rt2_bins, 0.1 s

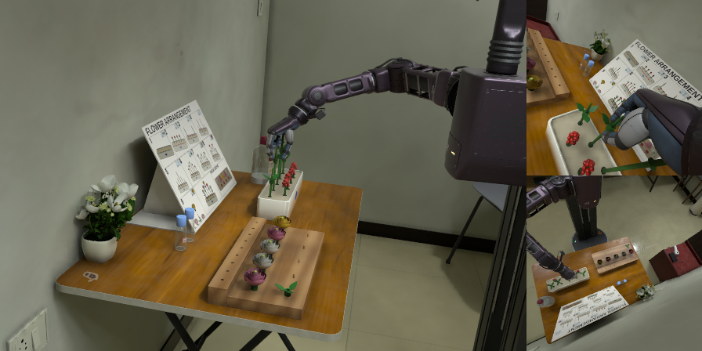R 522 -312 167, 1 16 -99, 92 40 7, 10, tips 13 23 104, 12 55 105, 6 37 61, -8 34 55, -18 33 49. Base. Camera 419 1238 616, 9 -95 -31, -99 -11 7

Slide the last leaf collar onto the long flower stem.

0 128 128 128 128 128 128 222 128 128 128 128 128 128 128 128 128 128 128 128 128 128 128 128 128 128
